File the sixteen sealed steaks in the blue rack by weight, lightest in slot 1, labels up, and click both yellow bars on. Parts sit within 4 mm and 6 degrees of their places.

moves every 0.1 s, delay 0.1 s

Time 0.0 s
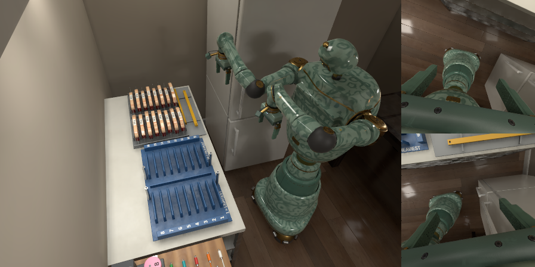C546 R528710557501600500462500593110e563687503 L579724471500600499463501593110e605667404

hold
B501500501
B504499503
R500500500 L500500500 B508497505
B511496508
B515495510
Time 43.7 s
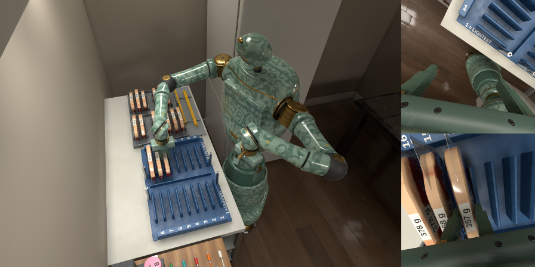C546 R453765460501600500596499526026e455700531 L545724411500600500442500581110e612680384

R500464508
R498467520
R495475534
R493486544
R492494549
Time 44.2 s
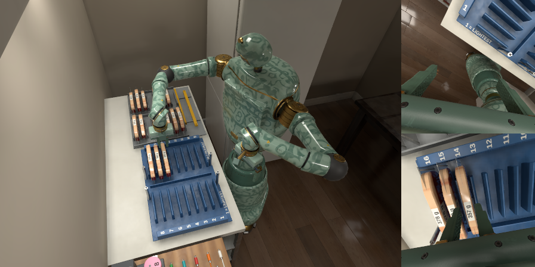C546 R451749468501600500596499526026e452691541 L546724411500600500442500581110e612680384

R492498550
R492499550
R492500550
R492500551
R492500551
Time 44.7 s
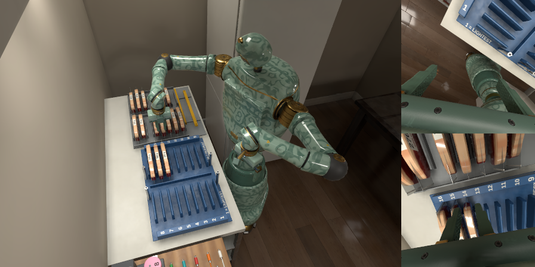C546 R446747495501600500596499526026e450689567 L545724411500600500442500581110e612680384

R492500550
R492503550
R492507548
R493514540
R495520530
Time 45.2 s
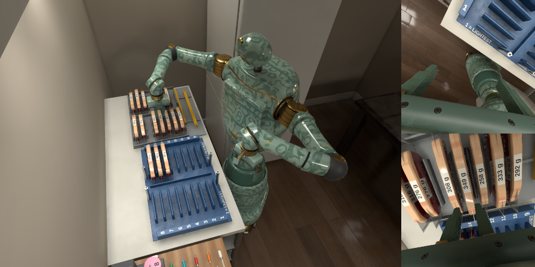C546 R441748523501600500596499526026e458689593 L545724412500600500442500581110e612680384

R498519517
R499514506
R500507501
hold
hold
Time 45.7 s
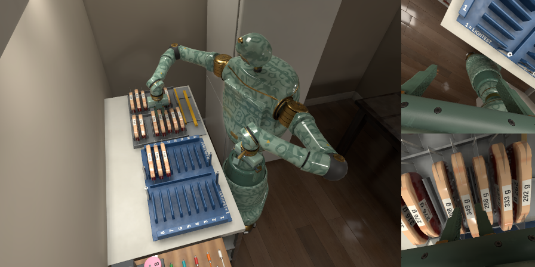C546 R439757531501600500596499526026e461692599 L545724411500600500442500581110e612680384

R501505500
R500511500
R500517500
R500519500
R500516500
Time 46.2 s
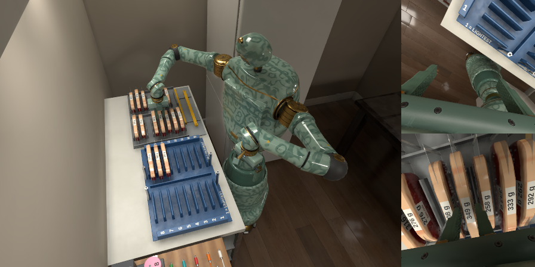C546 R439761531501600500597499526026e461693598 L545724412500600500442500582110e612680384

R500510500
hold
hold
R501500501500500500492
hold
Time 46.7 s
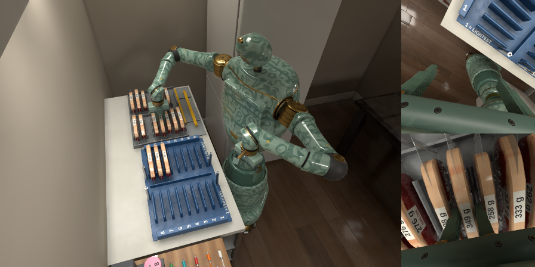C546 R439766531501600500596499526026e461695598 L545724412500600500442500582110e612680384

hold
hold
R500498500500500499495
R500491500
R500480500
R501465500
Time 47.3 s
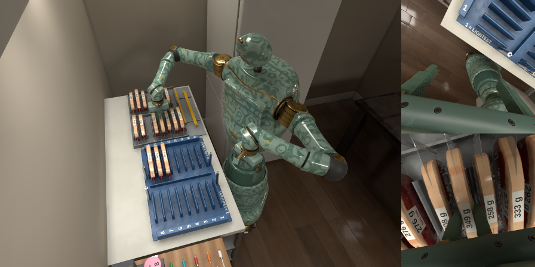C546 R439765531502600501596498526022e461695598 L545724412500600500442500581110e612680384

R501453498
R504454490
R507461479
R511474465
R514485454
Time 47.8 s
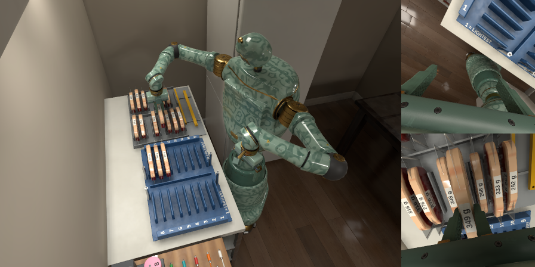C546 R441744527502600500596498526022e459689596 L545724412500600500442500581110e612680384

R516493449
R517497448
R516499448
R516500448
R516500448500500501500
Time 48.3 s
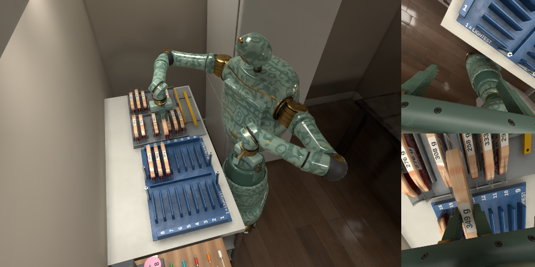C546 R450741499502600501596498526022e451687571 L545724412500600500442500581110e612680384

R516500448
R516502449
R515505451
R513515458
R510523469
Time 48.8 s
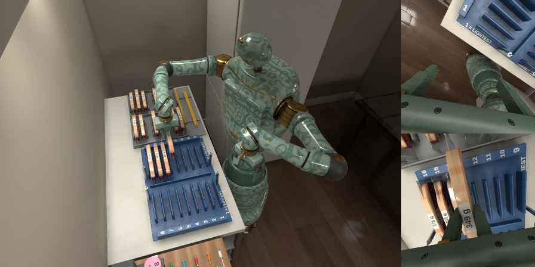C546 R459742471501600502597498526022e452688542 L545724411500600500442500581110e612680384

R505522483
R501516495
R500508500
hold
hold
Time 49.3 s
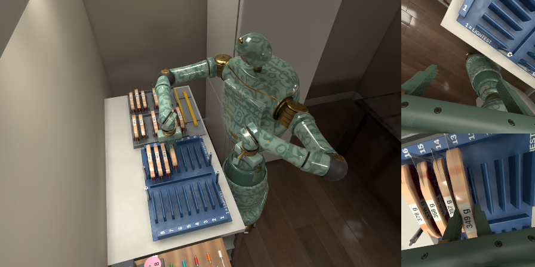C546 R462752462501600501597498526022e454694534 L545724412500600500442500582110e612680384

hold
R500507501
R500517501
R500525500
R500527500
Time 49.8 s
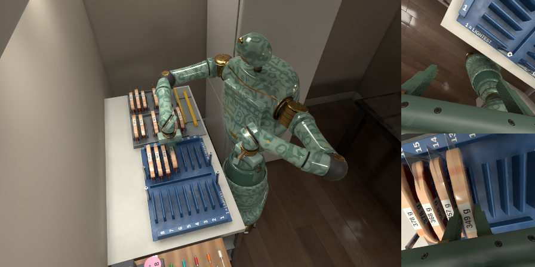C546 R462758462501600501597498526022e454696534 L545724411500600500442500581110e612680384

R501522500
R500513500
R500504501
R501500501499500500500
hold
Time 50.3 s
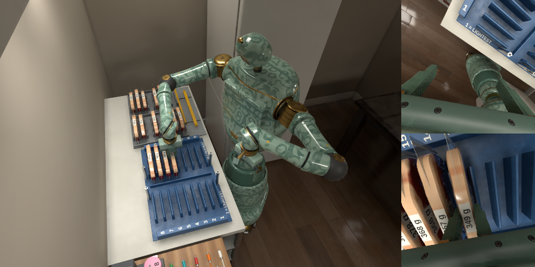C546 R462767462501600501597499526022e455702533 L545724411500600500442500581110e612680384

hold
R500501500500500500510
R500501500500500500504
hold
hold
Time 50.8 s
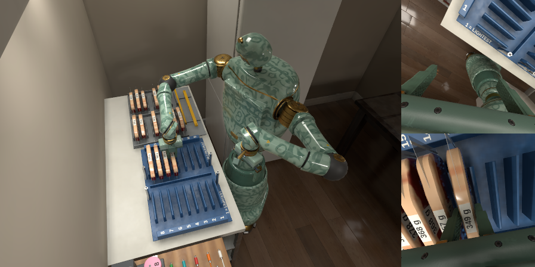C546 R462767462501600501597499526026e455702533 L545724411500600500442500581110e612680384

R501498501
R501491501
R500482500
R499470502
R499461507
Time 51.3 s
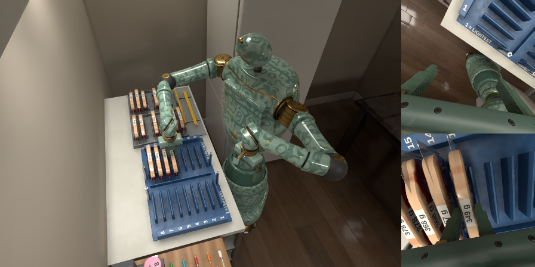C546 R462761462501600501597499526026e454700534 L545724411500600500442500581110e612680384

R497464520
R494474534
R491485544
R490494549
R490498552
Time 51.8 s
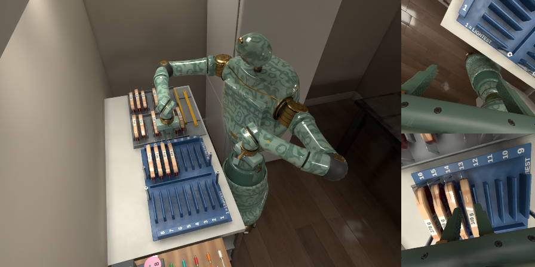C546 R458747478501600500597499526026e451690548 L545724412500600500442500582110e612680384

R490499552
R490500552
R490500552
R490500553
R490501553
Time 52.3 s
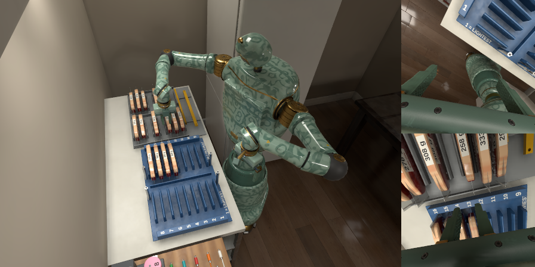C546 R452746507501600500596499526026e452689576 L545724411500600500442500581110e612680384

R490500552
R489500552
R490500552
R490500552
R490500552
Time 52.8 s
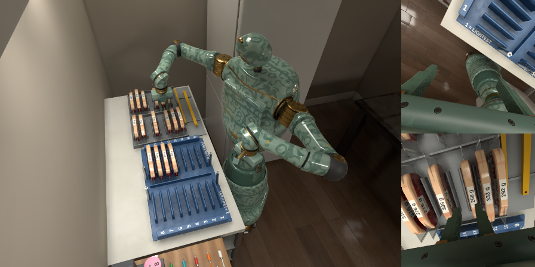C546 R445746535501600500596499526026e464689602 L545724412500600500442500581110e612680384

R490500552
R490499551
R489500551
R489500551
R490500552
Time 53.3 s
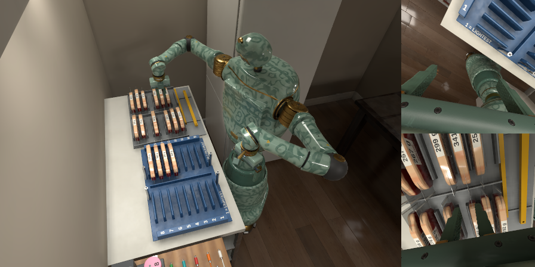C546 R439746564501600500596499526026e480691620 L545724412500600500442500581110e612680384

R490502551
R490506549
R491515541e514503508
R493522531
R496521518
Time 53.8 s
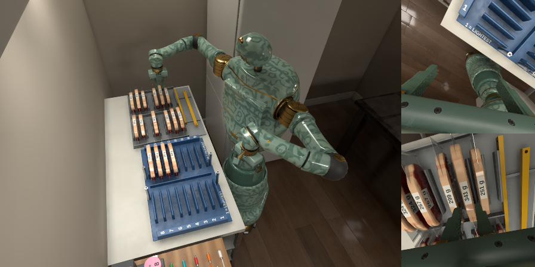C546 R433751589501600500596499526026e493691628 L546724412500600500442500581110e612680384

R499516507500500500500
R500508501
hold
hold
R500505500
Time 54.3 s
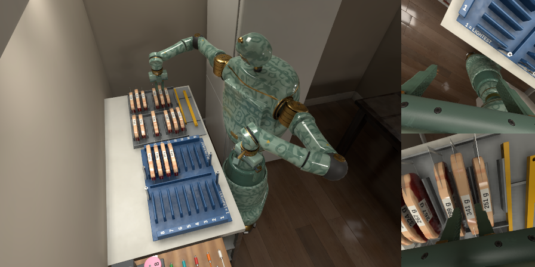C546 R432757592501600500596499526026e493692628 L545724412500600500442500581110e612680384

R500511500
R500517500
R500520499500499500500
R501516500
R501509500
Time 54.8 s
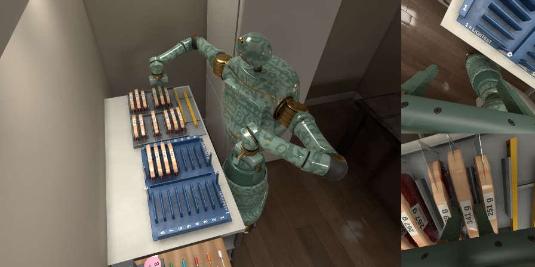C546 R432765592501600500596499527026e492692628 L545724412500600500442500582110e612680384

R501504500
hold
hold
R500499500500500500492
hold
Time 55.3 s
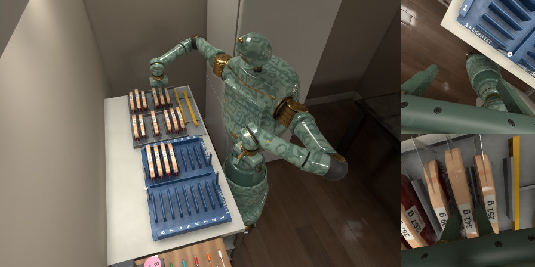C546 R432767592501600500596499527026e492692628 L545724412500600500442500581110e612680384

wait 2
R500498500500500500495
R500491500
R500481500
R501467500e506501503
R501455499
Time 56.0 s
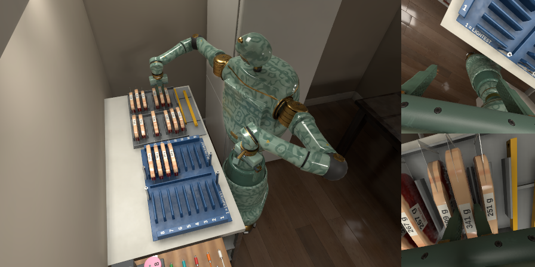C546 R432763592501600500596499527022e492692628 L545724412500600500442500581110e612680384

R502452495
R504456489
R507466474
R511478460
R514489452
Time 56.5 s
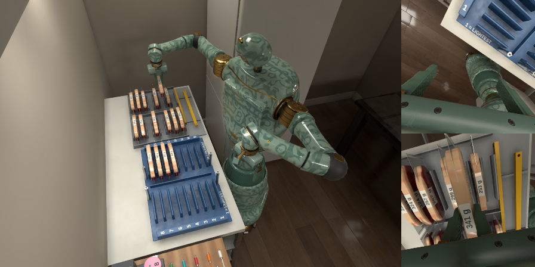C546 R434740586501600500596499527022e492690628 L545724412500600500442500581110e612680384

R515496450
R515498450
R515498449
R515499448
R514500449
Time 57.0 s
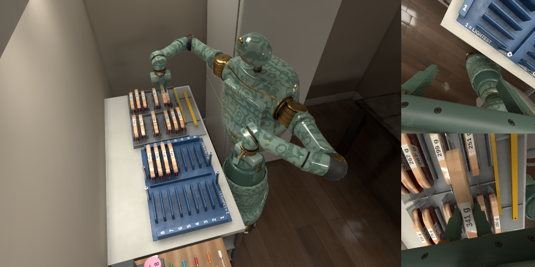C546 R442738559501600501596499527022e480690620 L545724412500600500442500581110e612680384

R514499449e468497470
R515498449500501500500e468494465
R515498449
R514499448
R514499448
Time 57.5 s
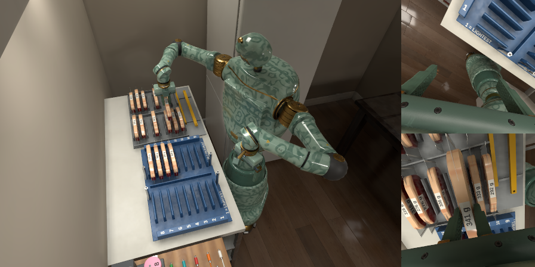C546 R451738531501600501597499526022e463688601 L545724412500600500442500581110e612680384

R515499449
R515499449
R514499449
R514499449
R515499448
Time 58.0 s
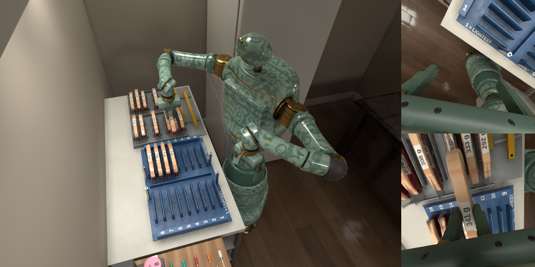C546 R459738503501600501597498526022e451689574 L545724412500600500442500581110e612680384

R515499449
R514499449
R514505450
R513512454
R509521466
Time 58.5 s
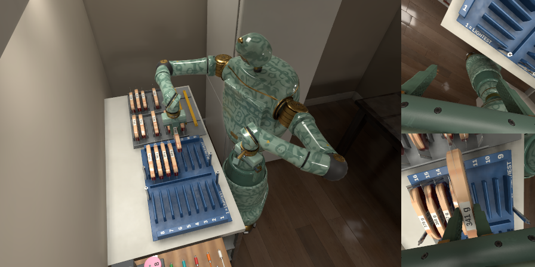C546 R468739475502600501597498526022e451689545 L545724411500600500442500581110e612680384

R505528480
R502525492
R500517498
R500507500
R501501500
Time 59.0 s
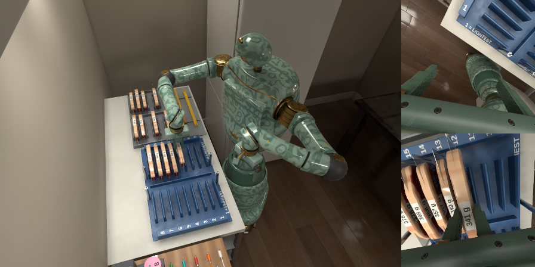C546 R471752465501600501597498526022e454696535 L545724412500600500442500582110e612680384

hold
hold
R500506501
R500515501
R500523500
